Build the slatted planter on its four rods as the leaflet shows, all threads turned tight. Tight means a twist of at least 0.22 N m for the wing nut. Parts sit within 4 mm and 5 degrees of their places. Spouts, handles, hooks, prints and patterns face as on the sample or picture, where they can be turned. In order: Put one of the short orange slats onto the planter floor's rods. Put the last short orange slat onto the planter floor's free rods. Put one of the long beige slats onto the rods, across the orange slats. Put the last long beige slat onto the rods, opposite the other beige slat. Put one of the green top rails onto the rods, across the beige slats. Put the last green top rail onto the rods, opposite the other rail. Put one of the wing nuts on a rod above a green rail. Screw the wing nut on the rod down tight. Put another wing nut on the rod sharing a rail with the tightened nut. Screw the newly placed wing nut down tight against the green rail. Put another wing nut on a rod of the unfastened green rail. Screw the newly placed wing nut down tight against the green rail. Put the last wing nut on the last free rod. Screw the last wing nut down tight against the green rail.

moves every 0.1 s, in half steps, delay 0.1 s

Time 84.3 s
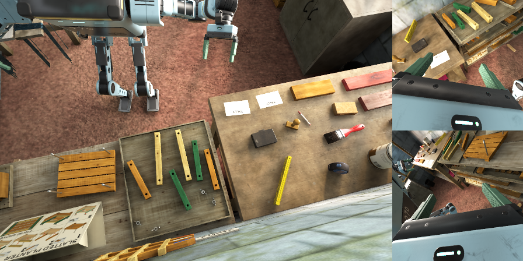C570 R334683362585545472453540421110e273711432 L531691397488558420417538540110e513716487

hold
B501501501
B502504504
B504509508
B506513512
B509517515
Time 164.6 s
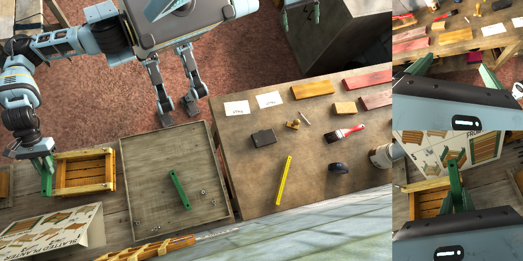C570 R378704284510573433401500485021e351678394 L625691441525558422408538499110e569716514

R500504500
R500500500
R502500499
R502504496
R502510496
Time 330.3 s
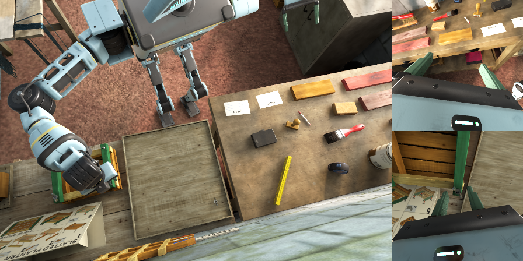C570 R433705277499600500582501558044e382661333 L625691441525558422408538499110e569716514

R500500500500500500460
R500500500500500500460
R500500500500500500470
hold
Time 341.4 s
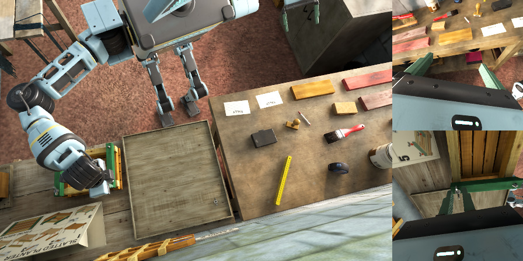C570 R433705277501600500472501596022e381661334 L625691441525558422408538499110e569716514

R500494500
R500486500
R503478498499498503500
R509472499499494506506
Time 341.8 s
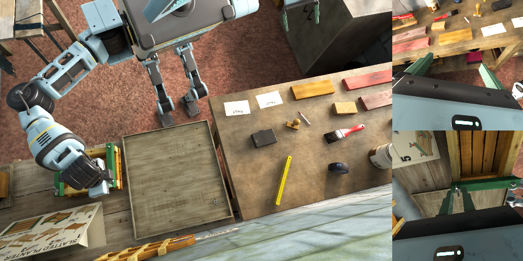C570 R433703277501600500472500596022e381660333 L625691441525558422408538499110e569716514

R519470497497486507500
R531476497496480509500
R546492494496472512500e536486475
R558504491494468513500
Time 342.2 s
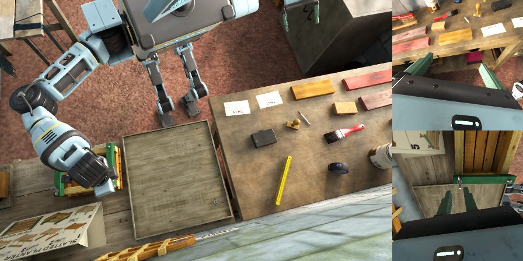C570 R439698276495600497461501592028e385658331 L625691441525558422408538499110e569716514

R565512490494466513500
R569518489491464513500
R574522489491464513500
R578522489490464511500
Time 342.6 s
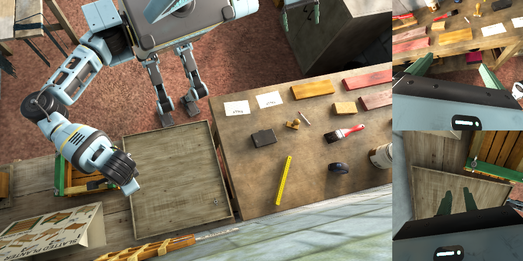C570 R453701274487599489438500579028e396657325 L625691441525558422408538499110e569716514

R580522485488466510500
R582524484488466510500
R585526484488464510500
R585526484486464509500e561500485
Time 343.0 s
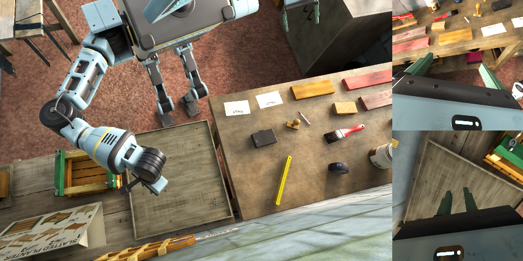C570 R471706271483596477420500560028e409658319 L625691441525558422408538499110e569716514

R585524484485464507500
R586524483485464507500
R587528485484466505500
R587526485485466502500
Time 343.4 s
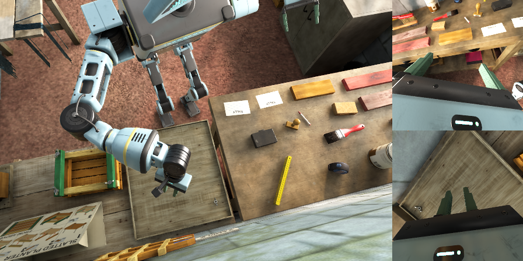C570 R490711268486592463407500536028e424659316 L625691441525558422408538499110e569716514

R583524485485464502500
R581524486483464503500
R581524486484466501500
R580522488484466501500
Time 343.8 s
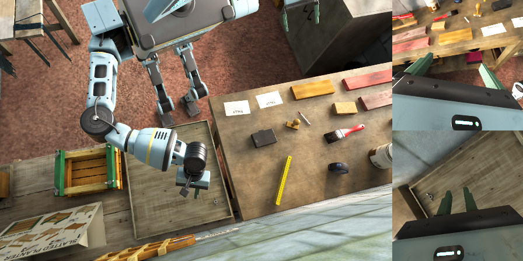C570 R508717265495586450400500510028e436662316 L625691441525558422408538499110e569716514

R572520487484466501500
R569518489485466498500
R558514491486470497500e521506503
R547508492489474498500
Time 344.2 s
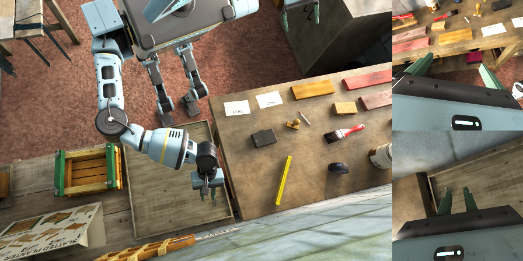C570 R524721263509580441401500485028e445666317 L625691441525558422408538499110e569716514

R532504494492482498500
R518504498494490499500
R507502500
hold
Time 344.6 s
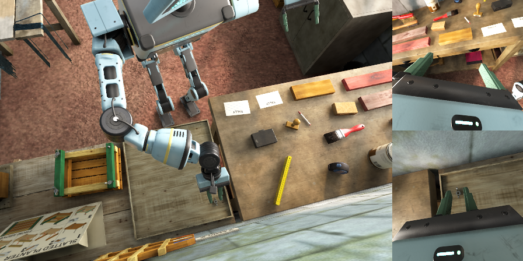C570 R530722262517577438404500473028e447666317 L625691441525558422408538499110e569716514

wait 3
R501508494
R504520491500504500500
R506534491500506500500
R508540490500506500500
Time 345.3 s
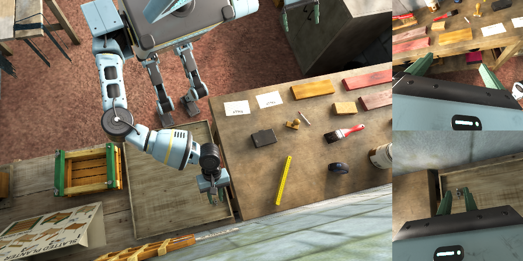C570 R530724261516577438403500475028e449668318 L625691441525558422408538499110e569716514

R505534492
R501526497
R500516500
R500508500
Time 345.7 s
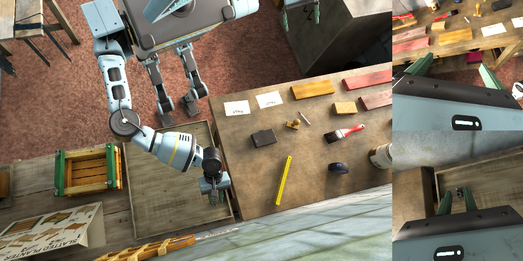C570 R531731260514577437403500477028e452672319 L625691441525558422408538499110e569716514

hold
hold
R500504500502500499472
hold
hold
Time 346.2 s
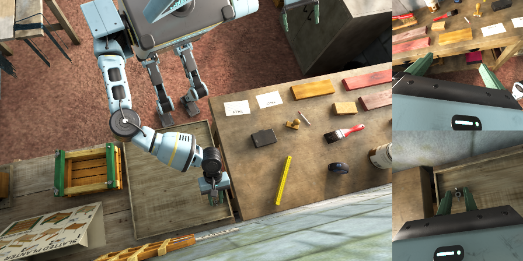C570 R531732260514576437403500477024e452672319 L625691441525558422408538499110e569716514

R501504502500500500500
hold
hold
hold
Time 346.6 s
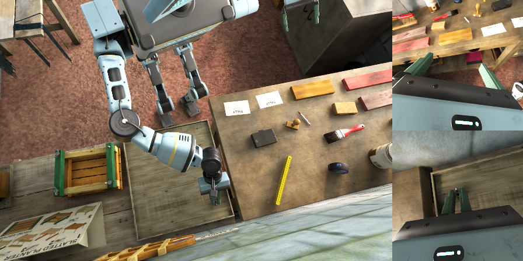C570 R531732260514576437403500477012e452672319 L625691441525558422408538499110e569716514

hold
R504494502
R499484503
R489466505500494500500
R478456509500488500500
R461452517500482500500
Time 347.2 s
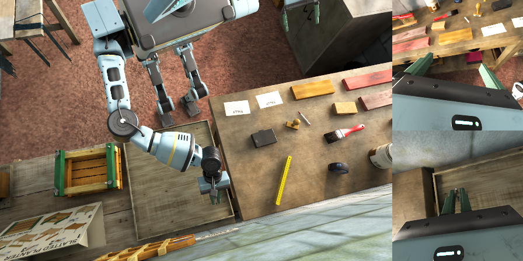C570 R530728260516576438403500476012e450671318 L625691441525558422408538499110e569716514

R445456525500474500500e408466489
R430462532500468500500e385468497
R422470537502464499500e378478506
R417476541502462499500e376484517
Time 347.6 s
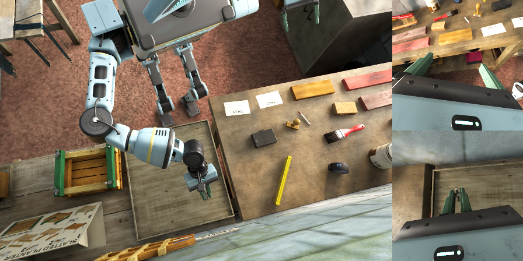C570 R519719265527576441409500458012e430664316 L625691441524558422408538499110e569716514

R414476540500462500500e378484528
R412476541500460500500
R411478542502460499500
R410476541503462501500
